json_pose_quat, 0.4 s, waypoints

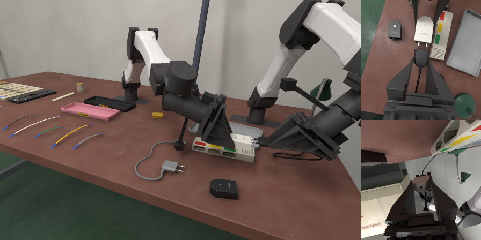R 416 238 880, -14 94 -32, -99 -15 0, 39. L 401 335 899, 7 -57 -82, -99 -10 -2, 34. Camera 869 266 1135, -85 -31 -42, -36 93 4
{"right": {"position": [0.416, 0.238, 0.880], "rotation": [0.380, -0.616, 0.529, 0.443], "gripper": 0.039}, "left": {"position": [0.401, 0.335, 0.899], "rotation": [0.196, 0.705, -0.642, 0.229], "gripper": 0.034}}

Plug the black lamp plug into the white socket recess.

{"right": {"position": [0.414, 0.235, 0.881], "rotation": [0.377, -0.616, 0.530, 0.445], "gripper": 0.030}, "left": {"position": [0.399, 0.333, 0.900], "rotation": [0.197, 0.705, -0.641, 0.229], "gripper": 0.025}}
